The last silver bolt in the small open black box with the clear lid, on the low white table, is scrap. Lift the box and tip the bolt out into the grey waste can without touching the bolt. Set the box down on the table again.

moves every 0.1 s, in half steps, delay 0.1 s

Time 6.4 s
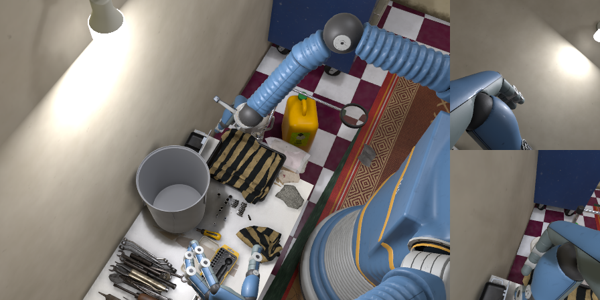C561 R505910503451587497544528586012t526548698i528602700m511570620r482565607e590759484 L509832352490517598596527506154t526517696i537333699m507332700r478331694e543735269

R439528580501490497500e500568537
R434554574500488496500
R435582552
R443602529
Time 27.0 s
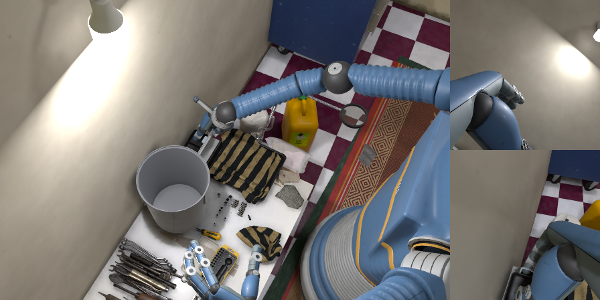C561 R484946513447583483543544579017t527546698i528607699m511571617r482565606e604830500 L509832352490517598596527506154t526517696i537333699m507332700r478331694e543735269

R508500508i499504501
R505500507i499503501
R507492506t500499500
R509478505i500498500r500500499
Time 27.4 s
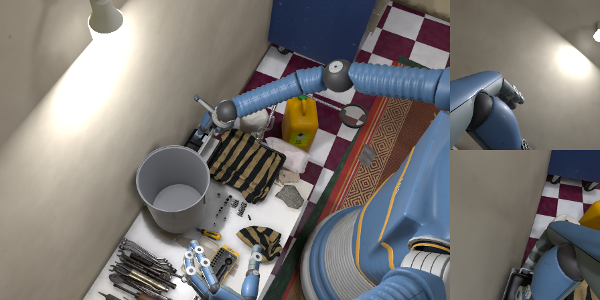C561 R485946515448583483543543579019t527546698i527610701m511570619r482564607e604830501 L509832352490517598596527505154t526517696i537333699m507332700r478331694e543735269

R513456505i501495499
R519438509i501494499
R526418511i500496499
R535398511
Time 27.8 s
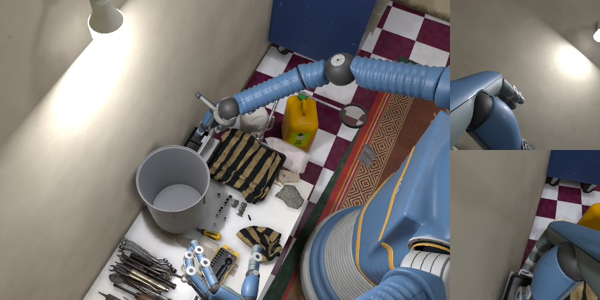C561 R487939515447583483543543579017t527545698i528606700m511570619r482564606e607824510 L509832352490517598596527505154t526517696i537333699m507332700r478331694e543735269

R543382508499498498500e539434586
R552376504503498497500
R561384491508494494500
R570400477518492492500
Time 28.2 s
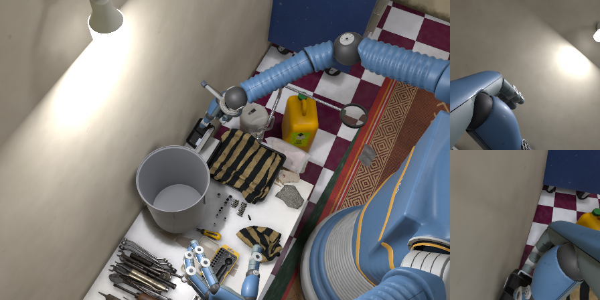C561 R492923517447583484543543580017t527545698i528605700m511570619r482564606e613816521 L509832352490517598596527505154t526517696i537333699m507332700r478331694e543735269

R573430467520490491500
R567460463517492493500
R548484471511496495500
R529496481
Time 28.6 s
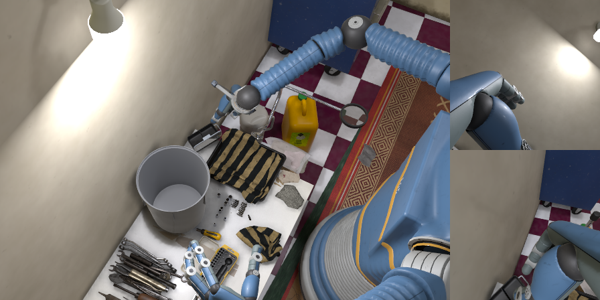C561 R505909512450586491540532586017t527545698i528605700m511570619r482564606e617806530 L509832352490517598596527505154t526517696i537333699m507332700r478331694e542735269

hold
hold
hold
hold
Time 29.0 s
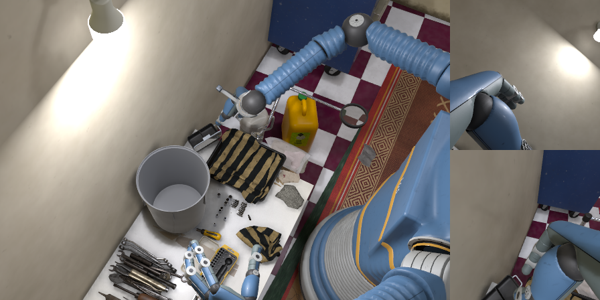C561 R507909510451587493540530586017t527545698i528605700m511570619r482564606e617806530 L509832352490517598596527505154t526517696i537333699m507332700r478331694e543735269

R502504506499506498500
R502506510501514497500
R501512513503526497500e473520468
R500516511505536496500
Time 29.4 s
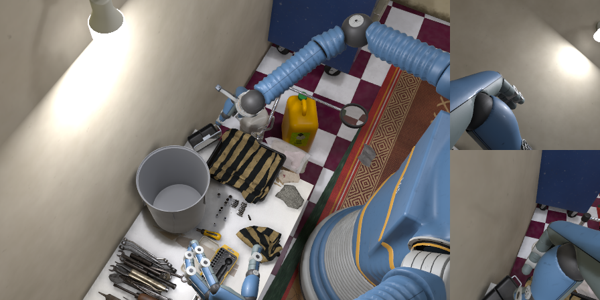C561 R507909512452587495544530585017t527545698i528605700m511570619r482564606e616807528 L509832352490517598596527506154t526517696i537333699m507332700r478331694e543735269

R499524509507544495500
R496532506508548494500
R493540505508550494500
R491552504508548494500
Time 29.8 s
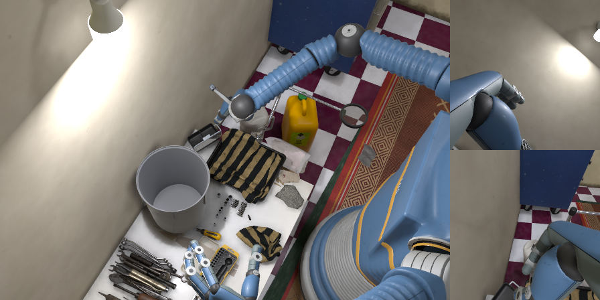C561 R507913514455589508564526572017t527545698i528605700m511570619r482564606e608812517 L509832352490517598596527506154t526517696i537333699m507332700r478331694e543735269

R486576508507536497500
R482598510506522499500
R483602512504510500500
R486584508
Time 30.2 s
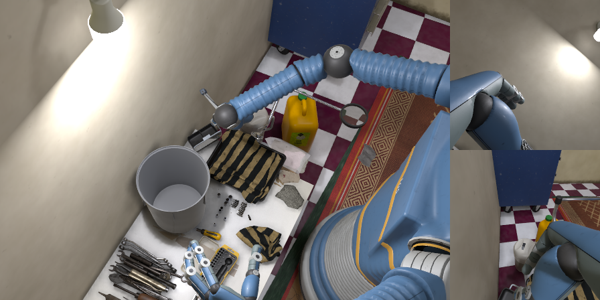C561 R504925516461590520578521559017t527545698i528605700m511570619r482564606e600821500 L509832352490517598596527506154t526517696i537333699m507332700r478331694e543735269

R492552506
hold
hold
hold
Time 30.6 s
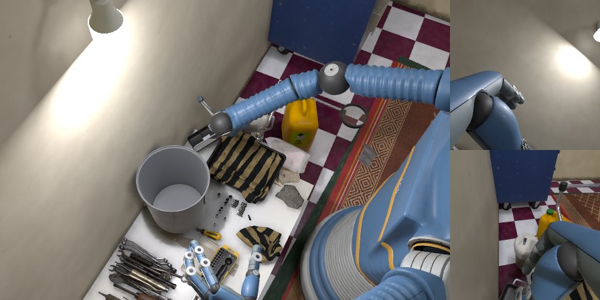C561 R503934517461590521579521558017t527545698i528605700m511570619r482564606e599825495 L509832352490517598596527506154t526517696i537333699m507332700r478331694e543735269

hold
hold
hold
R500502500
hold
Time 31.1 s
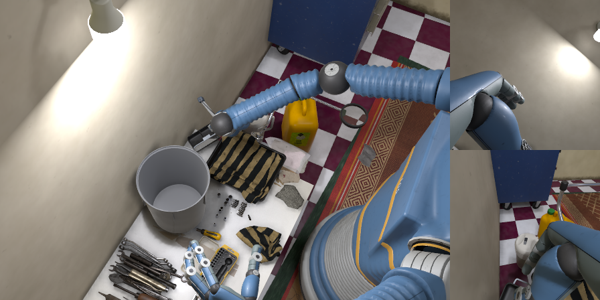C561 R503934517460589521578521558017t527545698i528605700m511570619r482564606e599825495 L509832352490517598596527506154t526517696i537333699m507332700r478331694e543735269

hold
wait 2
R499512503498500501500
R497524503498502501500
R495536504
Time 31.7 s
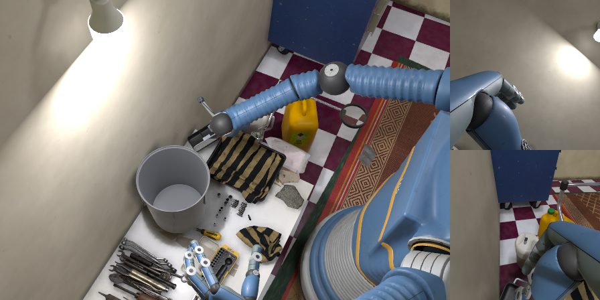C561 R502935517460589521578522558017t527545698i528605700m511570619r482564606e599826494 L509832352490517598596527506154t526517696i537333699m507332700r478331694e543735269

R494540502
R494536502
R496534502
R497524503
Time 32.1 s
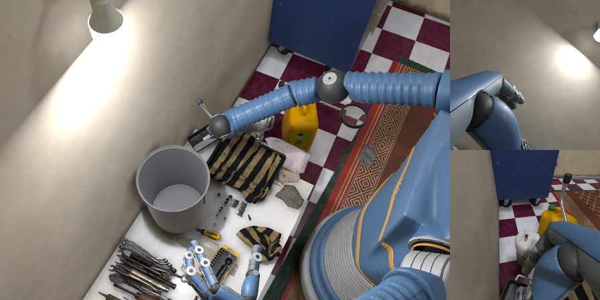C561 R501941517461590520579522557017t527545698i528605700m511570619r482564606e597829486 L509832352490517598596527506154t526517696i537333699m507332700r478331694e543735269

R499518503
hold
R502506499
hold
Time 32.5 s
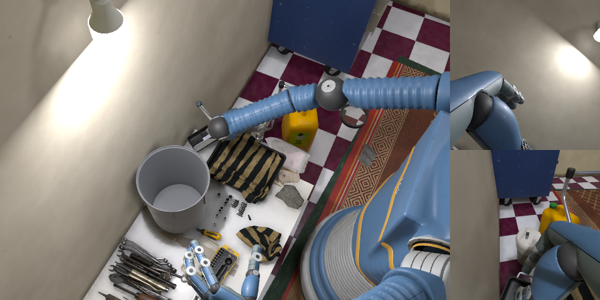C561 R501944517460590520579522558017t527545698i528605700m511570619r482564606e597831483 L509832352490517598596527506154t526517696i537333699m507332700r478331694e543735269

hold
hold
Rt500505500i501495500
hold
Rt500506500i501495500
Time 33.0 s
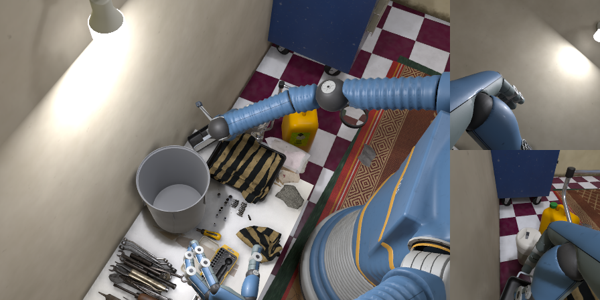C561 R501944517460589521579522558011t527548698i529601700m511570619r482564606e597831483 L509832352490517598596527506154t526517696i537333699m507332700r478331694e543735269

Rt500505500i501495500
Rt499505500i500495500
Rt500505500i500495500
Rt500505500i500495500
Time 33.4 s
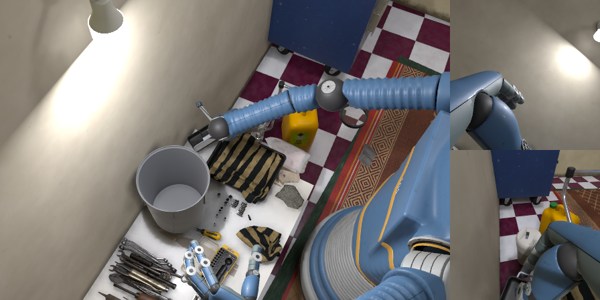C561 R501944518460589520579522558003t526554698i529596700m511570619r482564606e597831483 L509832352490517598596527506154t526517696i537333699m507332700r478331694e543735269

Rt500505500i501495500
Rt500505500i501495500
Rt500505500i501494500
Rt500503499i500497499
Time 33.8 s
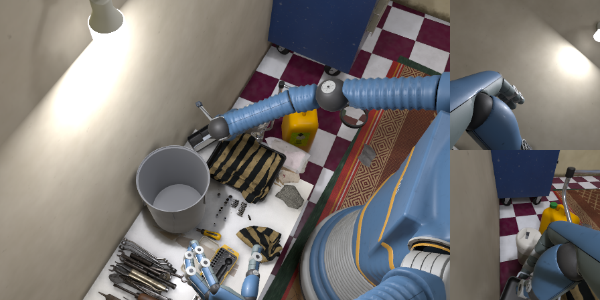C561 R501944518460589520579522558000t527559699i530591701m511570619r482564606e597831483 L509832352490517598596527506154t526517696i537333699m507332700r478331694e543735269

Rt500510496i501490496m500499497r500501497
Rt502517494i503484494m500499495r500500495
Rt502519493i503482493m500499495r500500495
Rm500500495r500500495
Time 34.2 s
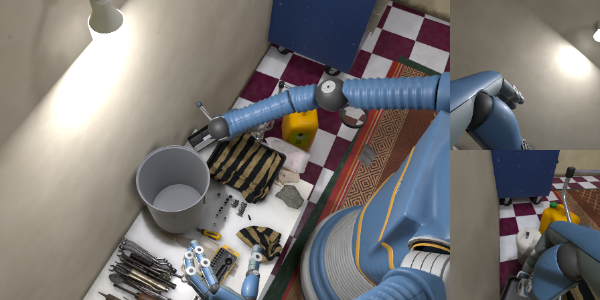C561 R501944518460589520579522558000t527562697i530589699m511570615r482565602e597831483 L509832352490517598596527506154t526517696i537333699m507332700r478331694e543735269

Rm500500495r500500495
Rm500500495r500501495
Rm500500495r500501496
Rm500500495r500501496
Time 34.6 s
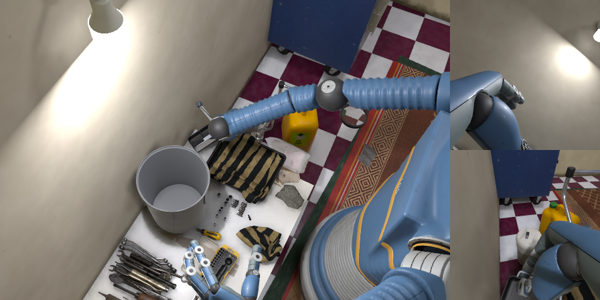C561 R501944518460589520579522558000t527562697i530588699m511570609r482565596e597831483 L509832352490517598596527506154t526517696i537333699m507332700r478331694e543735269

Rt501516495m500500495r500501496
Rm500500495r500501496
hold
Rm500502497r500502498
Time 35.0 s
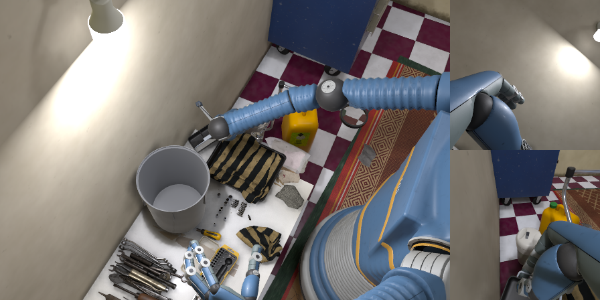C561 R501944518460589520579522558000t527562697i530588699m511570603r482567591e597831483 L509832352490517598596527506154t526517696i537333699m507332700r478331694e543735269

hold
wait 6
R504500500
hold
hold
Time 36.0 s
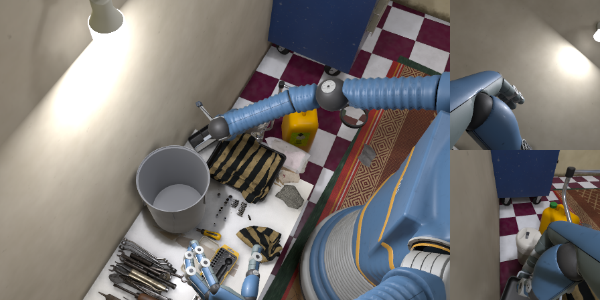C561 R501944517460589520579522558000t527562697i530588699m511572601r482568590e597831483 L509832352490517598596527506154t526517696i537333699m507332700r478331694e543735269

hold
R503492501499498503500
R503480501496494506500
R502466504493488509500
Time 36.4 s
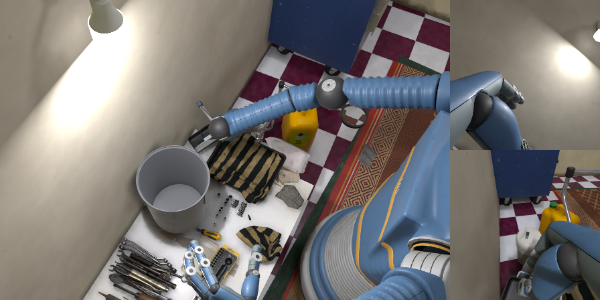C561 R501943518459589520578523558000t526562697i530588699m511572601r482568590e598830487 L509832352490517598596527506154t526517696i537333699m507332700r478331694e543735269

R500456504488482514500
R493454505487476514500e548462619
R491456504487472514500e546468604
R492470501489478509500
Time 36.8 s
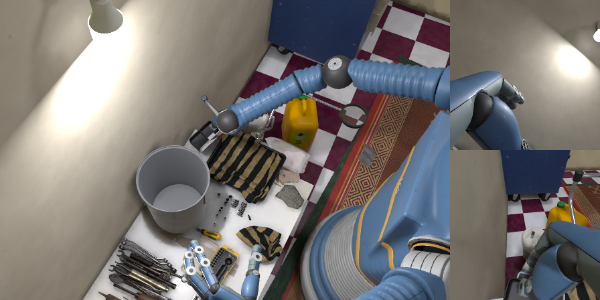C561 R500936517451586510569532565000t525562697i530588699m511572601r482568590e605824506 L509832352490517598596527505154t526517696i537333699m507332700r478331694e543735269

hold
Rt504517495
hold
hold
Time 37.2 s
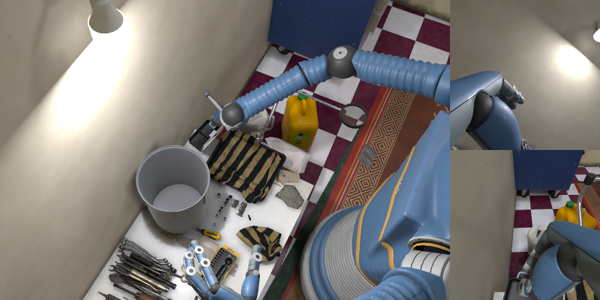C561 R499934517449586505565535568000t526562697i530588699m511572601r482568590e607823510 L509833352490517598596527506154t526517696i537333699m507332700r478331694e543735269

R491500495498496501500
R481498491500492500500
R468498485499482498500
R463500485500472496500
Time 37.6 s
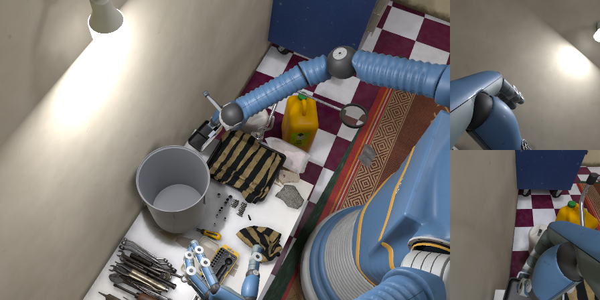C561 R497934516449586503563535569000t526562697i530588699m511572601r482568590e607823510 L509832352490517598596527506154t526517696i537333699m507332700r478331694e543735269

R459504485499464494500
R458512483499460492500
R458524483498468494500
R462538482499478498500
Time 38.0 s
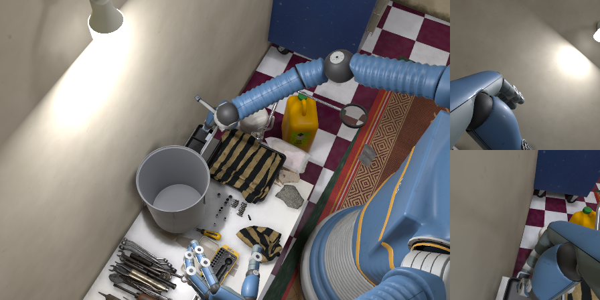C561 R490935513453588493550533580000t526562697i530588699m511572601r482568590e604823506 L509832352490517598596527506154t526517696i537333699m507332700r478331694e543735269

R469546483
R479546487501496502500
R489540494
R495534498
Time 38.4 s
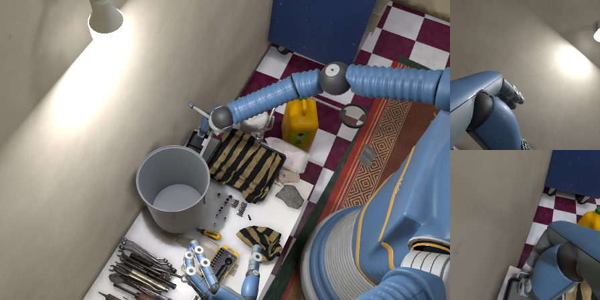C561 R485942510455588489544533583000t526562697i530588699m511572601r482568590e600827496 L509832352490517598596527506154t526517696i537333699m507332700r478331694e543735269

R499530498
R500524500
hold
hold
